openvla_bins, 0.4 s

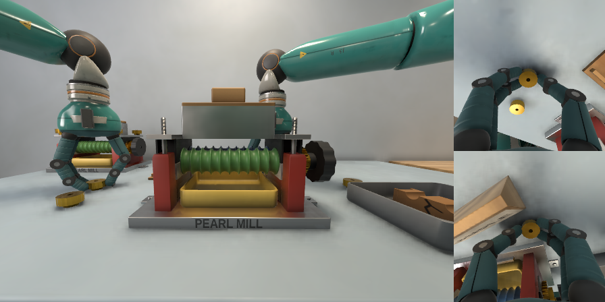R 101 51 356, 0 100 9, 97 2 -23, 22, tips 0 -19 145, 12 20 146, -12 19 147. L -257 58 300, 0 99 10, 85 -5 53, 23, tips 0 20 146, 12 -20 146, -12 -19 146. Base. Head 1 6. Camera 106, 0 -99 -10

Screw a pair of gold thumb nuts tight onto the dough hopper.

128 128 128 128 128 128 10 128 134 125 128 123 126 128 123 125 128 128 128 128 128 128 7 128 112 119 128 142 121 128 141 122 128 128 128 128 128
